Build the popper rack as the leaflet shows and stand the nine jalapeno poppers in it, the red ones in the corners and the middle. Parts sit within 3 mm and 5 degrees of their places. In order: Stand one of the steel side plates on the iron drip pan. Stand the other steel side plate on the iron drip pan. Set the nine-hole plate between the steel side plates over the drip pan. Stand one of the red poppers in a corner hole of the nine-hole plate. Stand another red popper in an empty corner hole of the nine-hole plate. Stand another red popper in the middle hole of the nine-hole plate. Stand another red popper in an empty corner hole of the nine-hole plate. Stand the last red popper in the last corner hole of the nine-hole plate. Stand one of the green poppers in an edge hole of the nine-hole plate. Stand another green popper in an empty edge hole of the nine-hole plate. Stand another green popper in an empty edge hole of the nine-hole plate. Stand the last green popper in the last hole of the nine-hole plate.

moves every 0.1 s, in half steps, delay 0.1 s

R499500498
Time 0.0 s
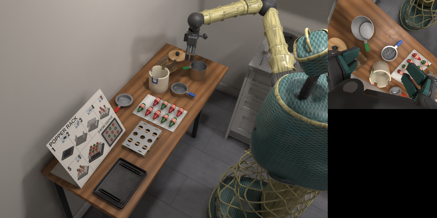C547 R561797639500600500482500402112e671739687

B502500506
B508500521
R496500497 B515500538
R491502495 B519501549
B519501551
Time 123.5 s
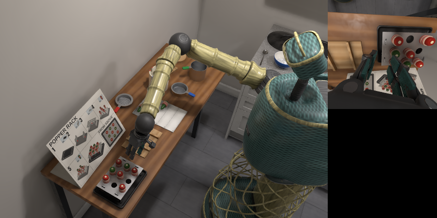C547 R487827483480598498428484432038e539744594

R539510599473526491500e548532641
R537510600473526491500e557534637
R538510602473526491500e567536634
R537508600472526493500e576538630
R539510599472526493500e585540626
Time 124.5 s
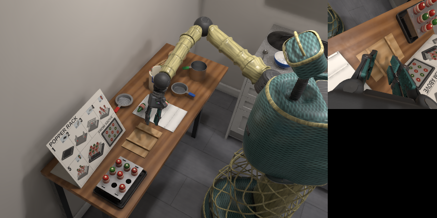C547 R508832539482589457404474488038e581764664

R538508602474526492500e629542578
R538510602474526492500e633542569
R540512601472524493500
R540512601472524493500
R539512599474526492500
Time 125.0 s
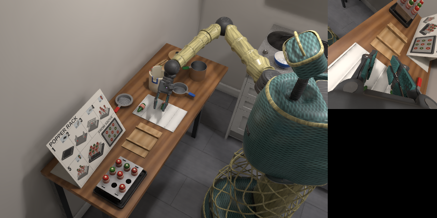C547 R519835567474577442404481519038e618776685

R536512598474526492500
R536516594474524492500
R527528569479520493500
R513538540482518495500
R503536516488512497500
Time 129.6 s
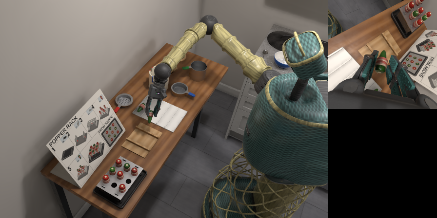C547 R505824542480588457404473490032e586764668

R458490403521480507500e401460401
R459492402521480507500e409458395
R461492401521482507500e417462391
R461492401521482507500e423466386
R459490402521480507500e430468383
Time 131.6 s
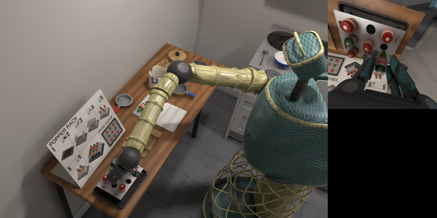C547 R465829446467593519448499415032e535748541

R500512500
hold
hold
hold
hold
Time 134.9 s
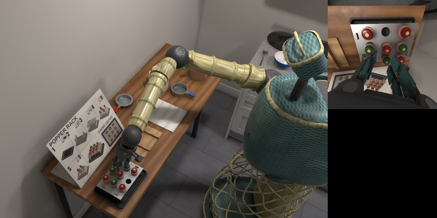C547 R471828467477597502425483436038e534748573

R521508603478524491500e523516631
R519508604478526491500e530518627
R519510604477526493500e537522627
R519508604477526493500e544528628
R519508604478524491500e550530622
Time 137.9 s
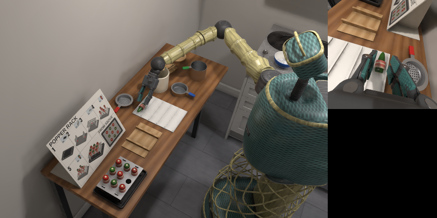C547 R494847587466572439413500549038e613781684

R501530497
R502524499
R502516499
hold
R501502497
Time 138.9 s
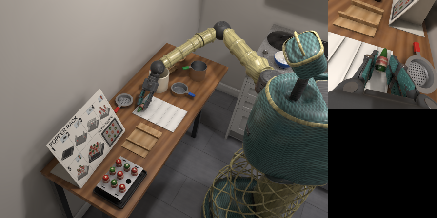C547 R494853587466572439413500549032e612782683

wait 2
R499482498504496503500
R498462496509492505500
R499436489518486505500
R499418479525480506500e478474491
R495418462528476507500
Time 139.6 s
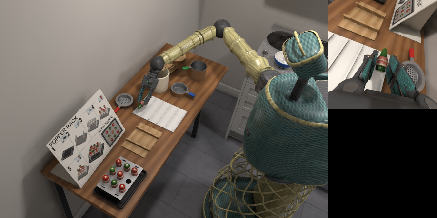C547 R494843585469576444409493541032e611779683

R493430448528476507500
R490444429529476508500
R492458415529476508500
R492472401529476508500e413462444
R491482393528476507500e406466434
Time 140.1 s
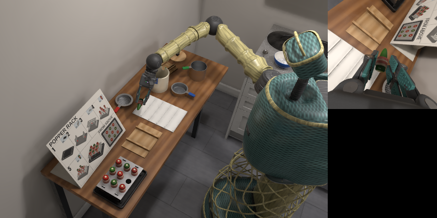C547 R491827568474587459404478515032e596768675

R489488390528478507500e404462424
R490488392526478508500e411458421
R494490390526478508500e414456415
R492488391526478508500e417456407
R492488391526478508500e420458399
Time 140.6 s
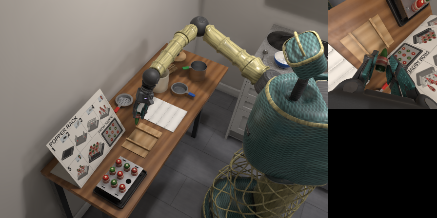C547 R489824538475594477405471488032e570758654

R494490390526476508500e426460392
R494490390527476509500e431460385
R494490390526478508500e437460379
R492492391526478508500e444462374
R493492393526478508500e452466372
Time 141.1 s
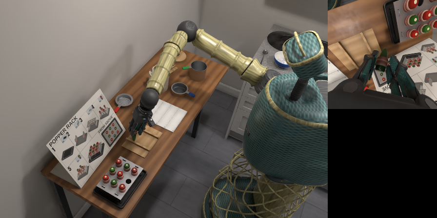C547 R486821508471596495413472460032e550746623

R494492392526478508500e459470369
R496490391525478510500e467472367
R494492392525476510500e474478368
R494492392526476508500e481482365
R494494392526478508500e488486364
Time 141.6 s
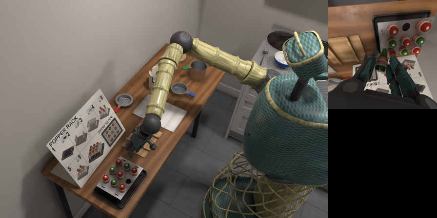C547 R484819478464592512426479436032e539738586

R495496393527478509500e496490367
R498512408527476509500e500498376
R497530426527476509500e502508394
R498546454521480507500e501514424
R500554478517482507500e499520452
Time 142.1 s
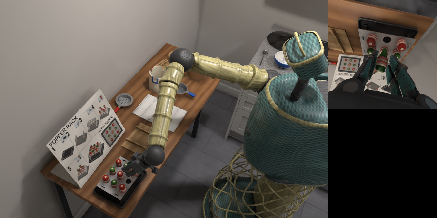C547 R482823453453585526443494418032e537737551

R502544495512488506500
R502528499508494503500
R500512500
R500504500500498500500
hold
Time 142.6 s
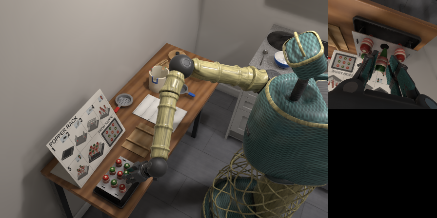C547 R483832451449581529450500413032e537741542

hold
R503512501500502500500
R506526499502502499500
R506534499
R505534497e494522492
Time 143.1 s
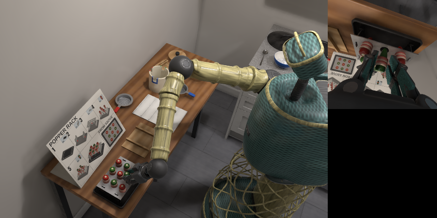C547 R483836451449581530450500414032e537742542

R505528497e494522492
R505520497500500500506e497512495
R504510498e498508496
hold
hold
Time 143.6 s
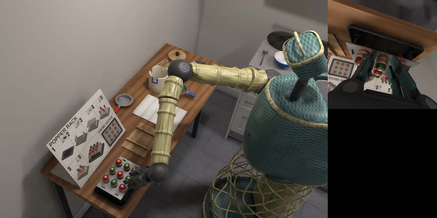C547 R484842451449581530450500414038e536746541

hold
hold
R500482500
R500462500
R505434497e510464506
R516414492500500500522e513456505
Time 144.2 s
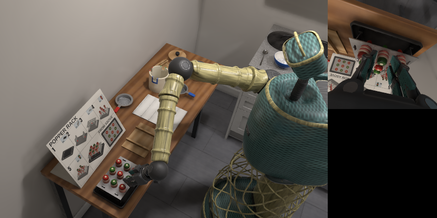C547 R484836451449581530450500414038e537743541

R535412481e518450496
R554424469e519456484
R555440467e517464481
R546452471e515472481
R532470480
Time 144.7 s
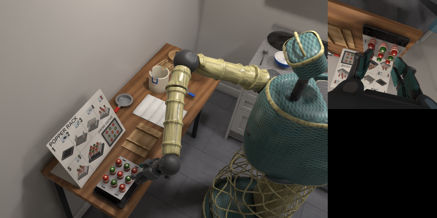C547 R496815444449581530450500413060e541731540

R520482490
R509492496
hold
hold
hold
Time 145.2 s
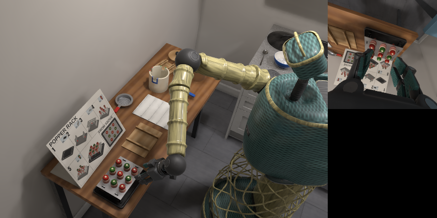C547 R499812442449581530450500414060e543728538

hold
hold
hold
hold
hold
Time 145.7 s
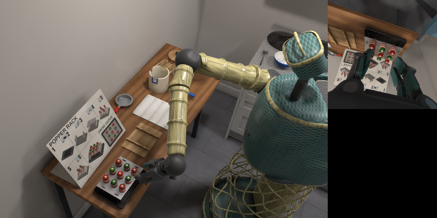C547 R499812442449581530450500414060e543728538

done
